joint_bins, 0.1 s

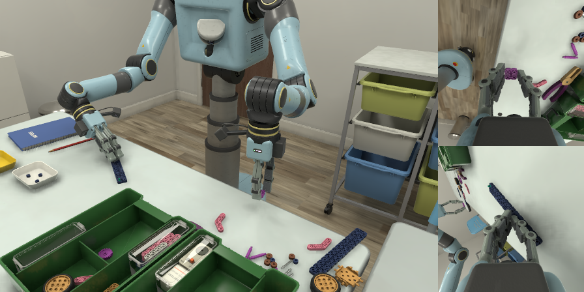R joints 48 -14 50 39 -85 8, 605 73 18, 0 77 -64, 1 -64 -77, 0. L joints 41 35 73 29 -111 95, 529 510 52, 0 1 -100, 96 27 0, 26. Torso joints 348. Camera 1094 833 503, -70 -55 -46, -62 78 1

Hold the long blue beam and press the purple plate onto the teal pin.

128 128 128 128 128 128 0 132 121 126 121 127 123 1 128
